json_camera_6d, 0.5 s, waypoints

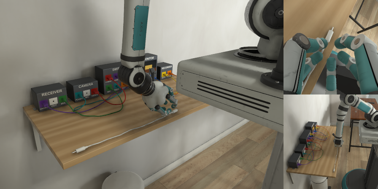R 106 44 865, 55 42 72, 48 54 -69, 26, tips 0 -22 146, 22 -6 147, 12 17 147, -11 17 146, -22 -6 147. Base. Camera 1336, 1 -93 -38
{"arm": {"position": [0.106, 0.044, 0.865], "rotation": [0.680, -0.727, -0.093, 0.484, 0.542, -0.687], "gripper": 0.026, "thumb": [0.000, -0.022, 0.146], "index": [0.022, -0.006, 0.147], "middle": [0.012, 0.017, 0.147], "ring": [-0.011, 0.017, 0.146], "little": [-0.022, -0.006, 0.147]}, "base": [0.000, 0.000, 0.000]}

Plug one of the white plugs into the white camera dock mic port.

{"arm": {"position": [0.118, 0.046, 0.883], "rotation": [0.677, -0.732, -0.076, 0.504, 0.535, -0.678], "gripper": 0.026, "thumb": [0.000, -0.021, 0.146], "index": [0.021, -0.007, 0.147], "middle": [0.012, 0.017, 0.147], "ring": [-0.012, 0.017, 0.146], "little": [-0.021, -0.007, 0.147]}, "base": [0.000, 0.000, 0.000]}
